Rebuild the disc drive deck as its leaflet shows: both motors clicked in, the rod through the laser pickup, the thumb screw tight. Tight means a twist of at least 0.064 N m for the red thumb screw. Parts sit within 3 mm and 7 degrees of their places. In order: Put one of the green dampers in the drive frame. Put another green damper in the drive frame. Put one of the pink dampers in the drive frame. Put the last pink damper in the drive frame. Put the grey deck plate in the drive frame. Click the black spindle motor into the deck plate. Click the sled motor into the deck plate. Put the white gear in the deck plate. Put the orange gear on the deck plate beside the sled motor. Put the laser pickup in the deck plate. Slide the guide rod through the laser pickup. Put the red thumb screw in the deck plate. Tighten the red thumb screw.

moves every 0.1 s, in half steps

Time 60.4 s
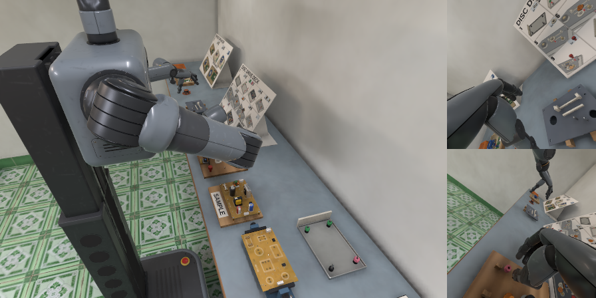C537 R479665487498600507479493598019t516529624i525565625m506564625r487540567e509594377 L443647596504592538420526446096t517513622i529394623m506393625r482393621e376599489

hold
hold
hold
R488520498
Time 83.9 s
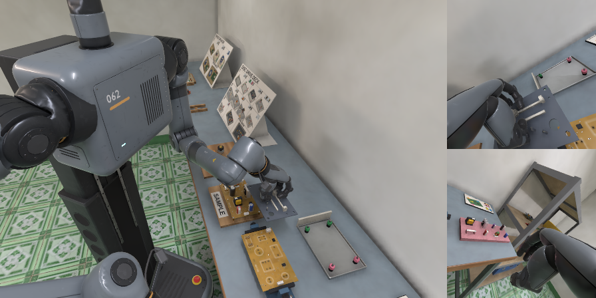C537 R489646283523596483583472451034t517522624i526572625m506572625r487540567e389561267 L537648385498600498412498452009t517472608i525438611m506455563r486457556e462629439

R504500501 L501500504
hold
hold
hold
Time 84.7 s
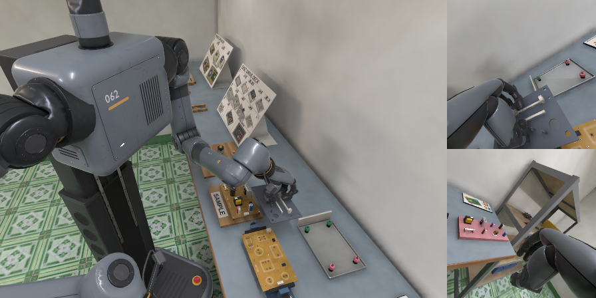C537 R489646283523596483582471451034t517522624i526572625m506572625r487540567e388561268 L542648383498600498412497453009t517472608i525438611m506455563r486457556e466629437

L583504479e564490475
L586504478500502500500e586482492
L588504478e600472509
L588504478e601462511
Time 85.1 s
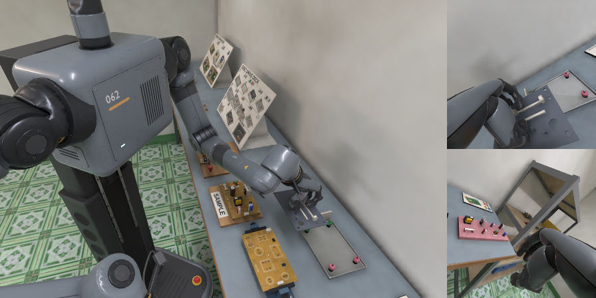C537 R489646282523596483582472451034t517522624i526572625m506572625r487540567e388561268 L560650378497600499412497453009t517472608i525438611m506455563r486457556e483625434

L587508480e583462495
L587518480e561468478
L581530480e546472472
L561546483499502498500
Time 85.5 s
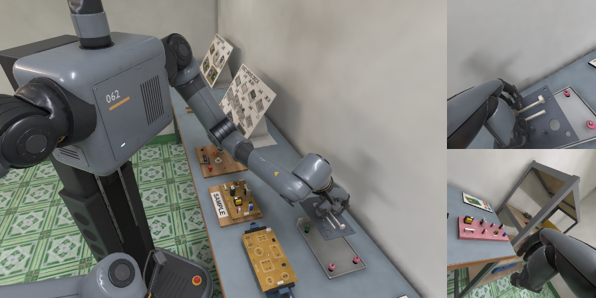C537 R489646283523596483582472451034t517522624i526572625m506572625r487540567e388561268 L579654374497600499412497453009t517472608i525438611m506455563r486457556e498618430

L541558487e524484488
L525556495e521486500
L515544500e514490502
L504524499
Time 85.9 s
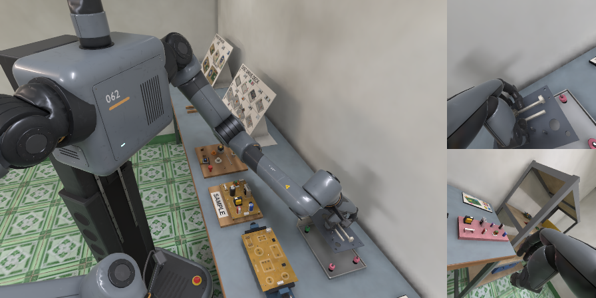C537 R489646283523596483582472451034t517522624i526572625m506572625r487540567e388561268 L586665372498600499411498454009t517472608i525438611m506455563r486457556e503614428

L500508500
Li499519487
hold
L498498499
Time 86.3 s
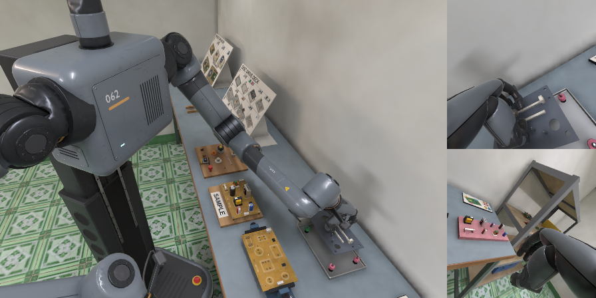C537 R489646282523596483582472451034t517522624i526572625m506572625r487540567e388561268 L586666372498600498411498454009t517472608i525438611m506455563r486457556e502615428

L495498488
L491500474501500498500
L489504467502500494500e506494485
L490510472504500495500e511492491
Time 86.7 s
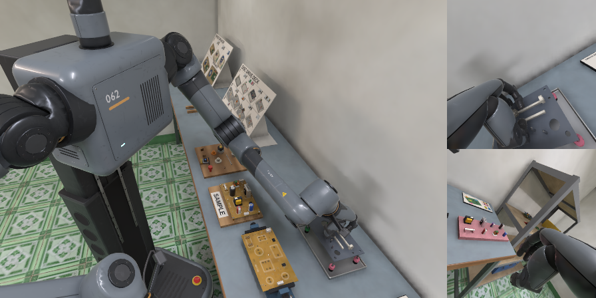C537 R489646282523596483582472451034t517522624i526572625m506572625r487540567e388561268 L584667367501600499411501454009t517472608i525438611m506455563r486457556e503614426

L494514486503500497500e507494496
L497516495501500498500
L500514500
L500510500
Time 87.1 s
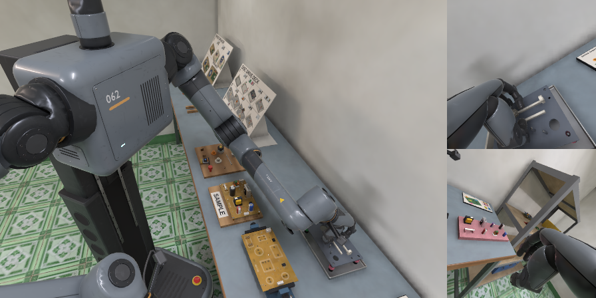C537 R489646283523596483582472451034t517522624i526572625m506572625r487540567e388561268 L584670366502600500411502454009t517472608i525438611m506455563r486457556e504613425

L500508500
L500508500
L500508500
L499508502
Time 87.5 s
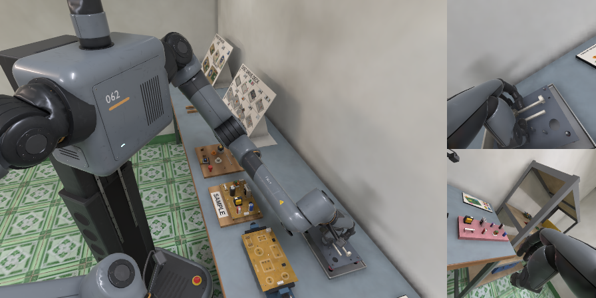C537 R489646282523596483582472451034t517522624i526572625m506572625r487540567e388561268 L584672366502600500411502454009t517472608i525438611m506455563r486457556e503613424

hold
L498502499
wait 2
L500502500t502489495i499511494
Lt500499500i500501500
Lt500501500i500499500
Lt500502500i500498500
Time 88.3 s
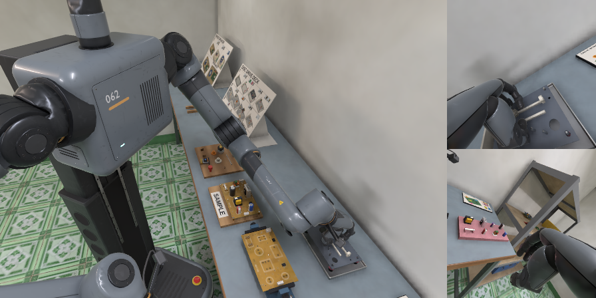C537 R489646283523596483582472451034t517522624i526572625m506572625r487540567e388561268 L584672366502600500411502454010t517473608i525438610m506455563r486457556e503613424

Lt500503500i500497500
Lt500504500i500496500
Lt500507501i501491499m500501504r500501504
Lt501504500i501493499m500500506r500501505
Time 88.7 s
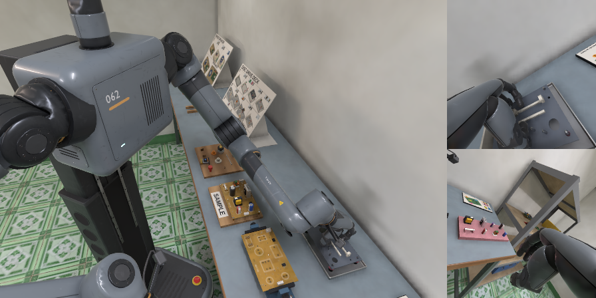C537 R489646283523596483582472451034t517522624i526572625m506572625r487540567e388561268 L584673366502600500411502454019t516479609i526431610m506456565r487458558e503613424

Lt501501499m500499507r500501505
Lm500500506r500501505
L500496500i500500499m500500505r500501505
L500490500m500501504r500501504
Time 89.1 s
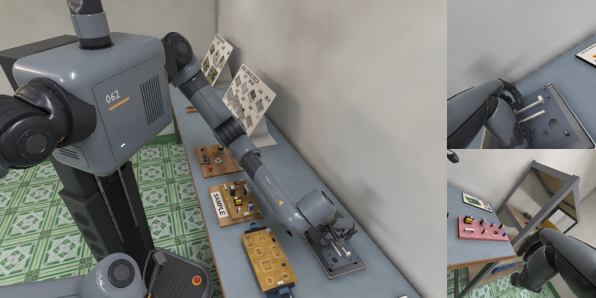C537 R489646283523596483582472451034t517522624i526572625m506572625r487540567e388561268 L584672366502600500411502454020t517479608i526428609m506456573r487459565e503613424

L499486502
L499482502
L497466503501504498500
L491442508500508494500
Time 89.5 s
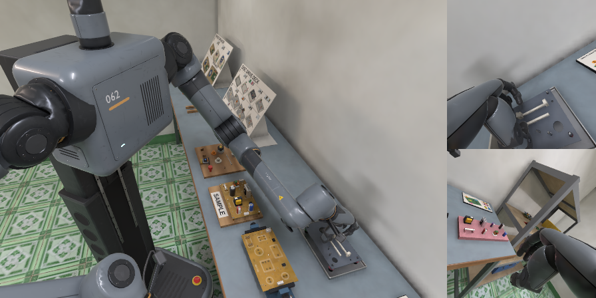C537 R489646282523596483582472451034t517522624i526572625m506572625r487540567e388561268 L583666366503600500410503456020t517479608i526429609m506456574r487460566e503614426

L477424522499512489500
L458420537498516487500e480518582
L440430553498518487500e468518599
L428448566498518487500
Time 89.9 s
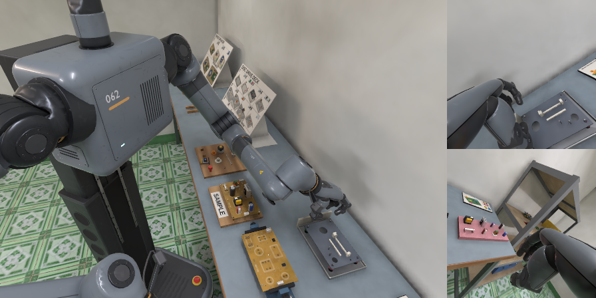C537 R489646283523596483582472451034t517522624i526572625m506572625r487540567e388561268 L574650375513599497407512466020t517479608i526429609m506456574r487460566e499617442

L422466573498518487500
L419474576496518486500
L419478574495518488500e430490615
L423480569497516489500e434476608
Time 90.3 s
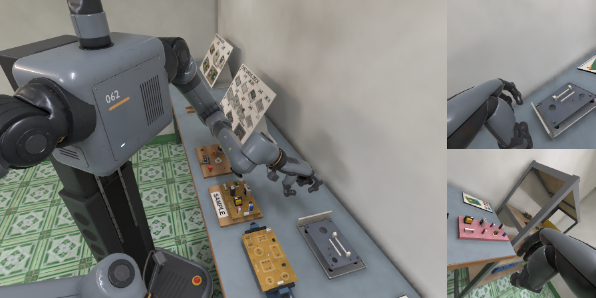C537 R489646283523596483582472451034t517522624i526572625m506572625r487540567e388561268 L557644390523597492405521479020t517479608i526429609m506456574r487460566e485618466

L432484559497514491500e439470592
L446488547496512493500e447468574
L466492530497508495500
L486496512
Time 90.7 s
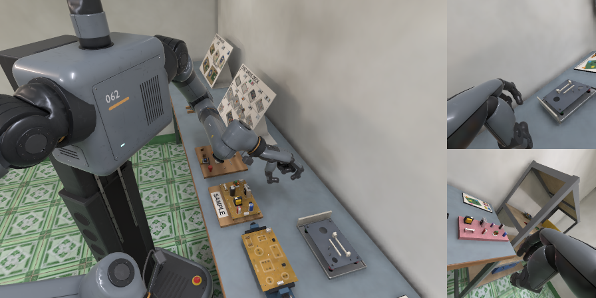C537 R489646283523596483582471451034t517522624i526572625m506572625r487540567e388561268 L547641399527595488404525485020t517479608i526429609m506456574r487460566e473612483

hold
hold
hold
B500500502
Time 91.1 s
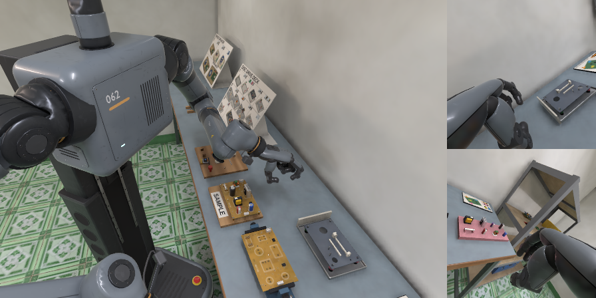C537 R489646282523596483582472451034t517522624i526572625m506572625r487540567e388561268 L547642399527596488404525485020t517479608i526429609m506456574r487460566e473612483

L499500502 B500500511
B500500524
R502500501 B500500538
L501502504 B500500549
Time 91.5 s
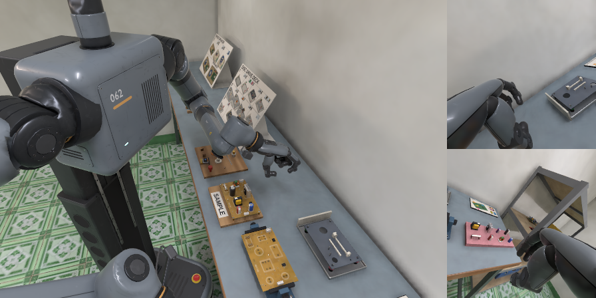C537 R497646288524596485586472458034t517522624i526572625m506572625r487540567e396561266 L546641409528596490406525478020t517479608i526429609m506456574r487460566e468612486

R503500503 B500500559
B500500566
B500500572
B500500576
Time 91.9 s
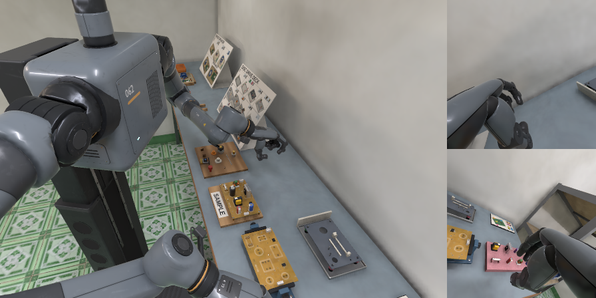C537 R517646306527596490593472475034t517522624i526572625m506572625r487540567e420562263 L541642434529596496412525459020t517479608i526429609m506456574r487460566e449612493

B500500579
L499500502 B500500578
B500500576
B500500571
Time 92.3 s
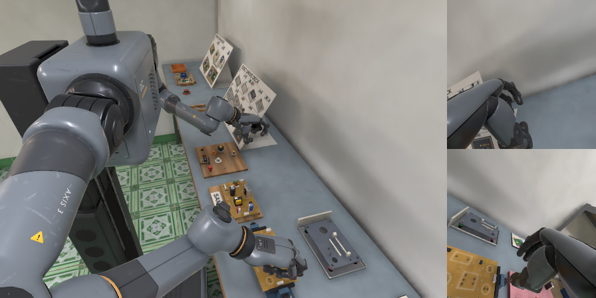C537 R534646330528596496596472497034t517522624i526572625m506572625r487540567e450562267 L528642461529596503424525440020t517479608i526429609m506456574r487460566e425611497

B500500565
B500500556
L501498498 B500500547
B500500535
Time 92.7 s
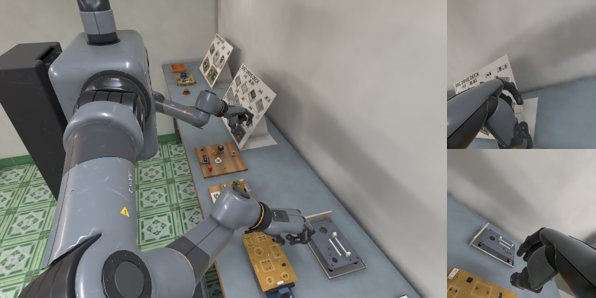C537 R543646349529596501595472513034t517522624i526572625m506572625r487540567e471562274 L516642477529596507434525429020t517479608i526429609m506456574r487460566e407612497

R499500498 L501500498 B500500523
L501500498 B500500510
L501500496
hold
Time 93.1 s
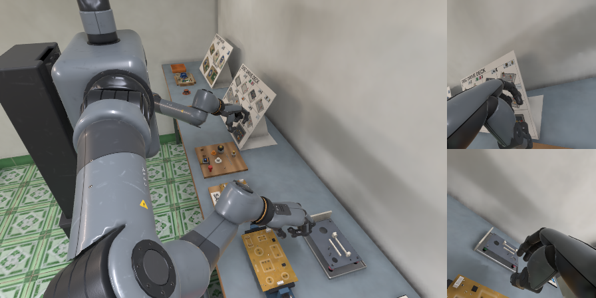C537 R544646353529596502595472516034t517522624i526572625m506572625r487540567e476562276 L513642479528596508436525427020t517479608i526429609m506456574r487460566e402612496

R501500498
hold
hold
R486502531505496497500 L478522496502498501500
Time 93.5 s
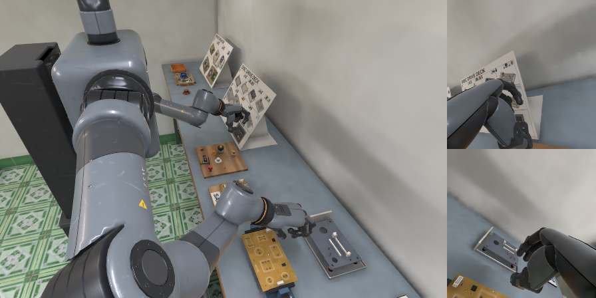C537 R544646353529596502594471516034t517522624i526572625m506572625r487540567e476561276 L513642479528596508436525427020t517479608i526429609m506456574r487460566e403612496

R472506565512490493500 L456544495503496503500
R462508587516486490500 L439546517505496504500
R457508596516486490500e488590519 L432534546506496502500e435454516
R455508603516486490500e492592527 L436516573505494504500e438440527
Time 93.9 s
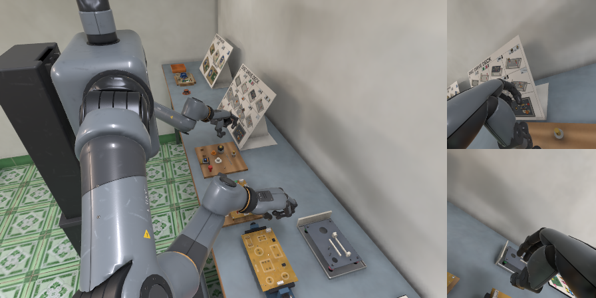C537 R535647372534593515591463521034t517522624i526572625m506572625r487540567e474578278 L500650485526596513438527426020t517479608i526429609m506456574r487460566e391607496

R456508604514484489500e494590536 L448500589505494504500e445434530
R459510603511484493500e498586543 L455494593505494504500e452430527
R459510603506484495500e504582551 L454492591507494504500e458430523
R459508603502484499500e509578559 L454490593507494504500e461430518
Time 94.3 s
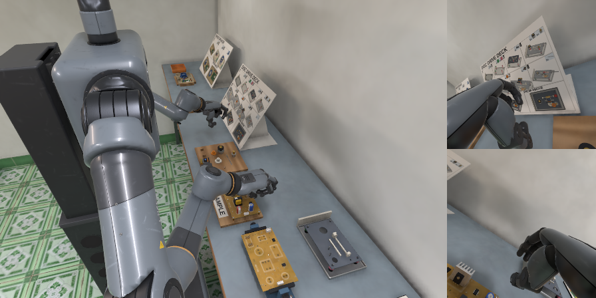C537 R526649395537590525586457529034t517522624i526572625m506572625r487540567e473597288 L490649505522596518441528425020t517479608i526429609m506456574r487460566e380592502

R459506603499484502500e514572565 L454490593507494504500e463432512
R459508603497486503500e516566572 L455490593507494504500e469438507
R458508604495486503500e516560578 L455490593507492504500e470442503
R458508604495484503500e517554582 L455490595507492504500e473450498
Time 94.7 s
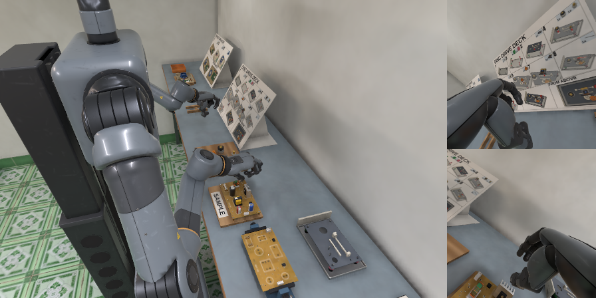C537 R517651418533591526582459539034t517522624i526572625m506572625r487540567e476612303 L480647525518596523443530423020t517479608i526429609m506456574r487460566e373578504

R458508604497484503500e515548584 L454490593507494504500e475456494
R459508603498484501500e514542588 L454492593507494504500e477464493
R459506603496484501500e512536591 L454490593507494504500e481470492
R459508603495486503500e510528593 L455490593505494504500e485476494
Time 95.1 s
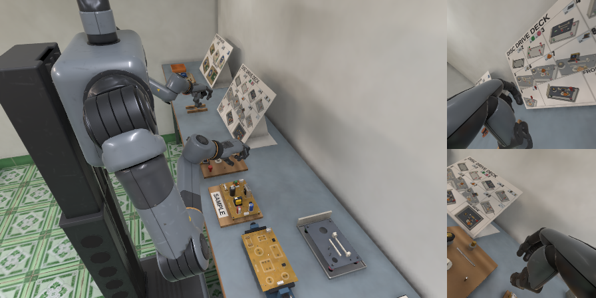C537 R508653440529592527578461549034t517522624i526572625m506572625r487540567e479622323 L470644546515595528445531422020t517479608i526429609m506456574r487460566e369569502

R458508604494486505500e509522597 L455490593505494504500e489480495
R460506605489484507500e507514602 L457492587507494504500e493486496
R460506607486484512500e505506610 L462492578507494504500e497492497
R462506608483486516500e502498618 L468494564e495504494
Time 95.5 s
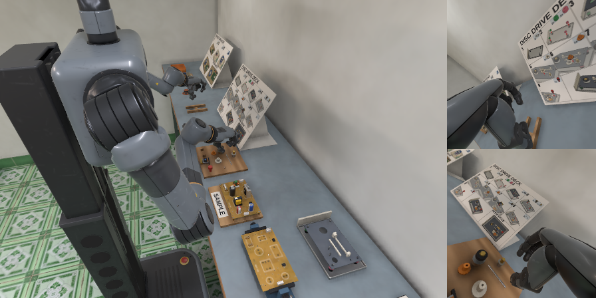C537 R499654463520596521574471561034t517522624i526572625m506572625r487540567e481625345 L461643564511594532448532421020t517479608i526429609m506456574r487460566e367566502

R462508606481486515500e498490618 L477494548504496501500e493516489
R464508600481486515500e510474612 L486496525e494516492
R467512590483486516500e532458603 Le499508498
R476522568485490514500e534456581
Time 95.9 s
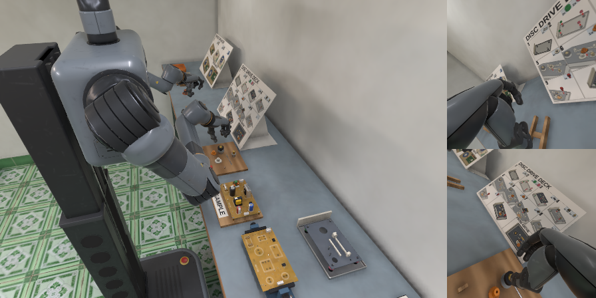C537 R491657484508599509569488571034t517522624i526572625m506572625r487540567e483620370 L458642569510594533449533421020t517479608i526429609m506456574r487460566e366568500

R485526544488492511500e525464556
R494516521e513480527
R498506506 L501500498
hold
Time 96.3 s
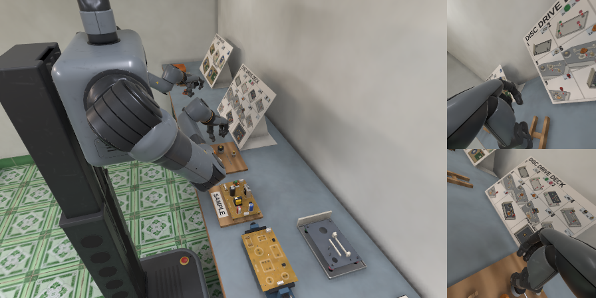C537 R489660488505600505568493573034t517522624i526572625m506572625r487540567e486615378 L459642568510594533449533421020t517479608i526429609m506456574r487460566e366568500

hold
R513498477499494502500e534492477
R525498457499490502500e556492454
R529500450499488502500e547496447
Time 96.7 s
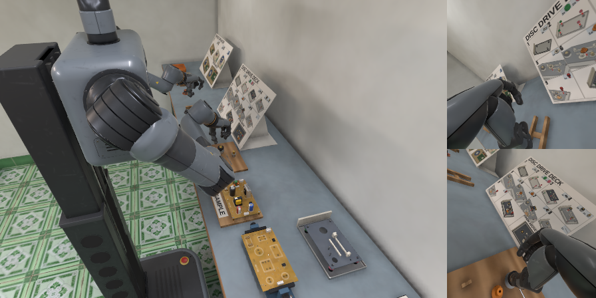C537 R493660482504600505564494576034t517522624i526572625m506572625r487540567e492614373 L459642569510594533449533421020t517479608i526429609m506456574r487460566e366568500

R523500457500490500500e529500452
R512498474500494500500
hold
hold
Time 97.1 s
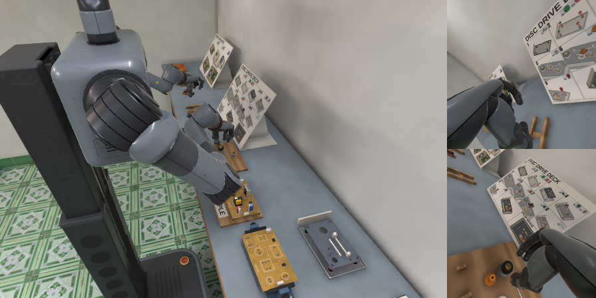C537 R495660478503600505561494579034t517522624i526572625m506572625r487540567e496614366 L459642568510594533449533421020t517479608i526429609m506456574r487460566e366568500

hold
R491522508
R483540514
R486542512
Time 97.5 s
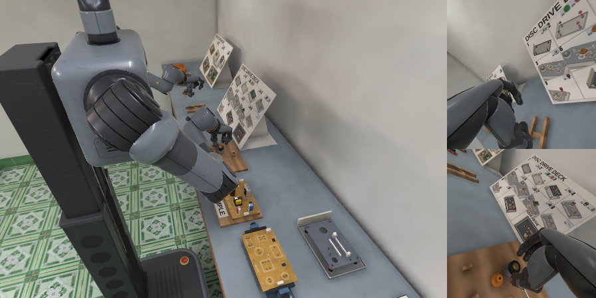C537 R493666480503600505561494579034t517522624i526572625m506572625r487540567e494614368 L459642568510594533449533421020t517479608i526429609m506456574r487460566e366568500

R494532505
R500518500
R501506498
R501500498
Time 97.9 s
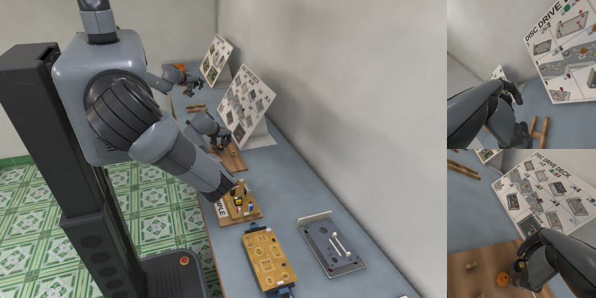C537 R492669480503600505561494579034t517522624i526572625m506572625r487540567e493615369 L459642568510594533449533421020t517479608i526429609m506456574r487460566e366568500

Rt500504500i500498500m500497500
Rt500507500i500495500m500494500
hold
Rt500505500i500495500m500494500
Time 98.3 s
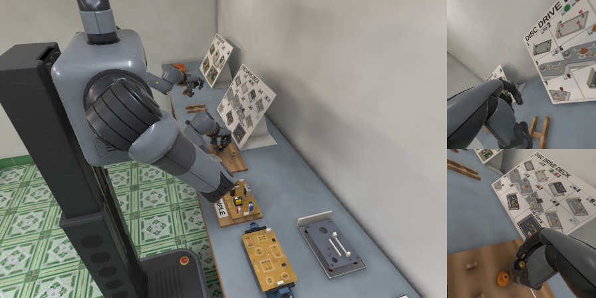C537 R492669480503600505561494579024t517527624i525568625m506567625r487540567e493615369 L459642568510594533449533421020t517479608i526429609m506456574r487460566e366568500

Rt500500499i500495500m500497500
Ri500495500m500499499
Ri500497500
Rt501509498i500498499m500495498r500500499
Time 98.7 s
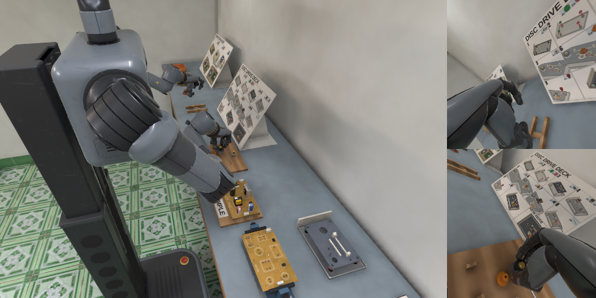C537 R492669480503600505561494579023t517526623i525564625m506566624r487540567e493615369 L459642568510594533449533421020t517479608i526429609m506456574r487460566e366568500

Rt501517496i500496498m500492497r500500497
Ri500495498m500492498
R500498500r500500497
R500484500r500500497
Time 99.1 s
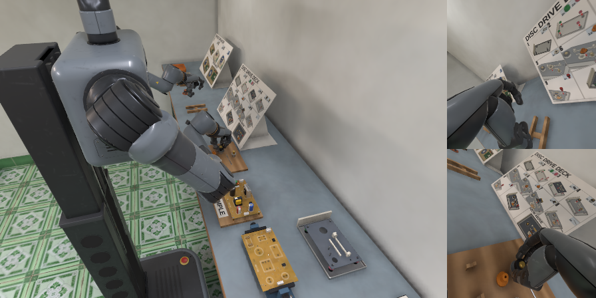C537 R492669480503600505561494579020t517529623i525564624m506565625r487540563e493615369 L459642568510594533449533421020t517479608i526429609m506456574r487460566e366568500

R500470500i500494499m500491497r500500497
R500464500r500500497
R500464500t502515496r500500497
R500476500i500494498
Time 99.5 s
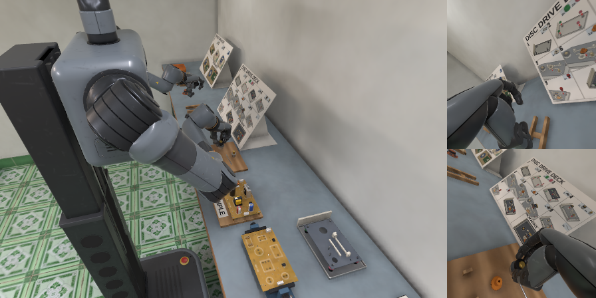C537 R493661480503600505561494579019t517528623i525564625m506565625r487540559e494614369 L459642568510594533449533421020t517479608i526429609m506456574r487460566e366568500

Rt502516496r500501498e508494500
Ri499493498r500501498
Rm500491496
Rt501517495m500490496r500501499
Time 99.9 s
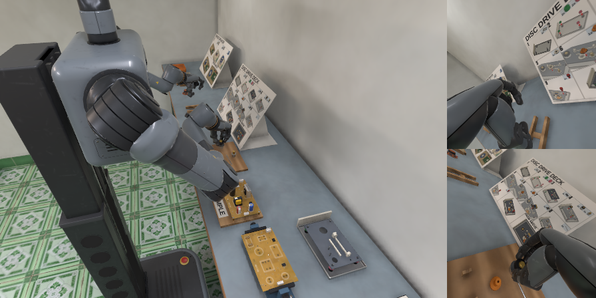C537 R493661480503600505561494579019t517529623i525564624m506565625r487541557e495614369 L459642568510594533449533421020t517479608i526429609m506456574r487460566e366568500

hold
R498498499r500501499
Rt501518495i499492498
hold
Rm500489496
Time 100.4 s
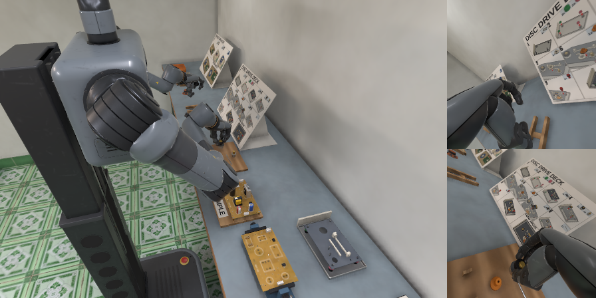C537 R492661480503600505561494579019t517529623i525564625m506565625r486543556e495614369 L459642568510594533449533421020t517479608i526429609m506456574r487460566e366568500

Rt502519494i499492497
hold
R504484493504502495500
R513456479510506488500
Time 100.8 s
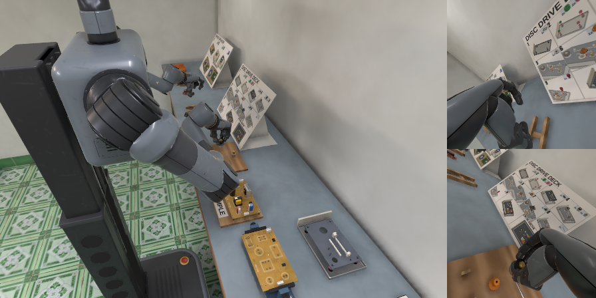C537 R493658479506600507562491578019t517529623i525564624m506565625r486543556e495614368 L459642569510594533449533421020t517479608i526429609m506456574r487460566e366568500

R530448455517510486500
R550460429520514483500
R564478413522516482500e520506399
R567492409522516482500e513500393
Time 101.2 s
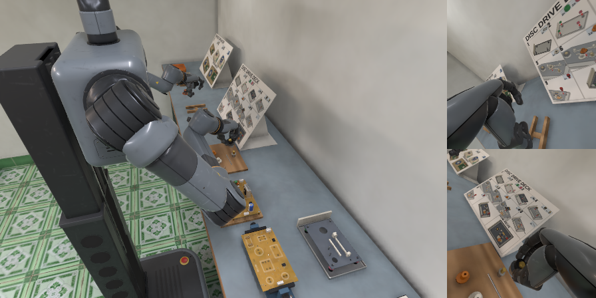C537 R504651464519596521567472568019t517529623i525564624m506565625r486543556e498615352 L459642568510594533449533421020t517479608i526429609m506456574r487460566e366568500

R567500409519516485500e504494395
R569502410516516488500e501488400
R568502412512516493500e498484408
R568502412507514496500e497478413
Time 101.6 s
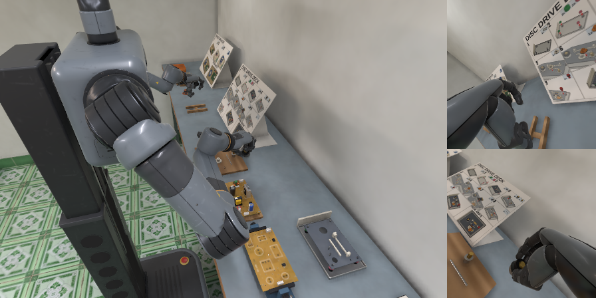C537 R519651446529591528572460556019t517529623i525564624m506565625r486543556e499613330 L459642568510594533449533421020t517479608i526429609m506456574r487460566e366568500

R570500412504514499500e497474420
R570500412504516499500e495470425
R568500412506516500500e492466429
R568500412506516500500e489464432
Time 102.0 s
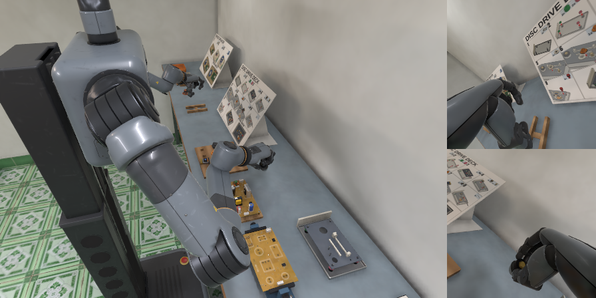C537 R534651427532590529578458546019t517529623i525564624m506565625r486543556e498607314 L459642568510594533449533421020t517479608i526429609m506456574r487460566e366568500

R568500414504516499500e487464438
R569500414504516499500e487462444
R570500412504516499500e488462448
R568500412504516499500e487462452
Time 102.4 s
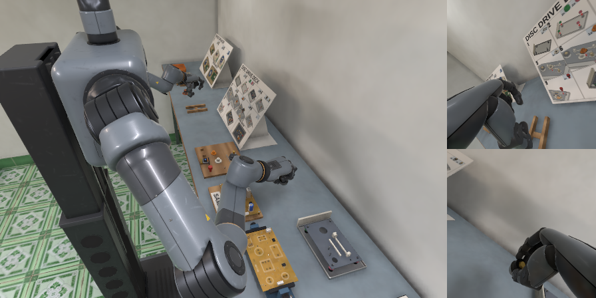C537 R547651410535589528582456537019t517529623i525564624m506565625r486543556e495598301 L459642568510594533449533421020t517479608i526429609m506456574r487460566e366568500

R569498414499516502500e493460460
R569498416493516508500e501454467
R569500416490516512500e510450474
R571502417488516513500
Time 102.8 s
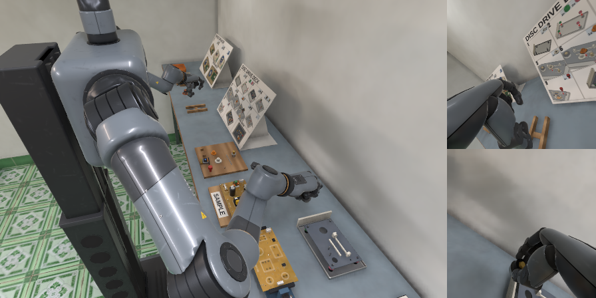C537 R564651389532593520589463527019t517529623i525564624m506565625r486543556e495589294 L459642568510594533449533421020t517479608i526429609m506456574r487460566e366568500

R567514424485516514500
R557530434485514514500
R542544450486512512500
R525550472489510509500m500488495
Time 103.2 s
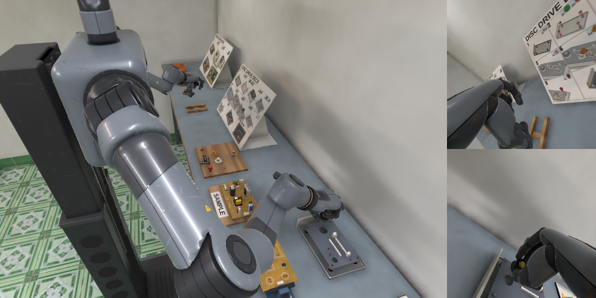C537 R575659376524597507594475522019t517529623i525564624m506565625r486543556e498584293 L459642568510594533449533421020t517479608i526429609m506456574r487460566e366568500

R512538489492506506500e512512516
R504518495e508502509
R501502498498502499500
hold
